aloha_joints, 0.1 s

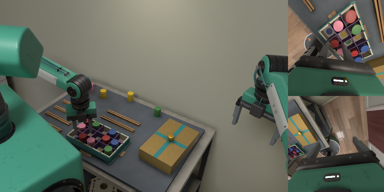R joints 102 46 -86 85 -82 103 -139, 646 -301 316, 0 0 -100, 0 -100 0, 110. L joints 90 61 -104 133 81 -80 -49, 410 250 93, 0 0 -100, 85 -52 0, 46. Torso joints 615. Base. Camera -39 -472 858, 61 55 -58, 70 -72 5
[1.579, 1.066, -1.820, 2.322, 1.405, -1.393, -0.852, 0.42, 1.786, 0.795, -1.506, 1.489, -1.437, 1.799, -2.428, 1.00, 0.615, 0.000, 0.000, 0.000]

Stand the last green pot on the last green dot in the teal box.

[1.594, 0.996, -1.783, 2.208, 1.465, -1.410, -0.868, 0.42, 1.786, 0.794, -1.507, 1.486, -1.437, 1.798, -2.429, 1.00, 0.615, 0.000, 0.000, 0.000]
